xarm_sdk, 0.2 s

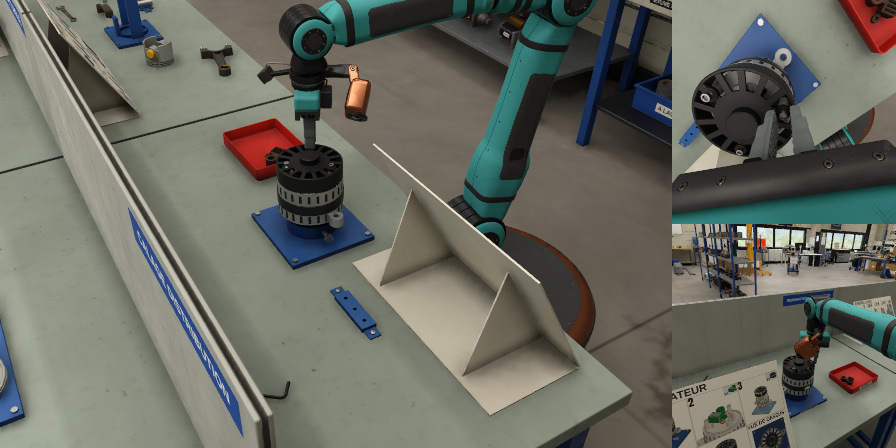R 473 32 188, 0 0 -100, -31 -95 0, 17. Base. Camera 765 1186 894, -23 -76 -61, -96 29 -1
arm.set_servo_cartesian([473.1, 31.7, 188.4, -179.9, 0.3, -18.3])
arm.set_gripper_position(129)
base.move(0.0, 0.0, 0.0)

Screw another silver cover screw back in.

arm.set_servo_cartesian([474.2, 31.7, 188.4, -179.9, 0.3, -15.8])
arm.set_gripper_position(0)
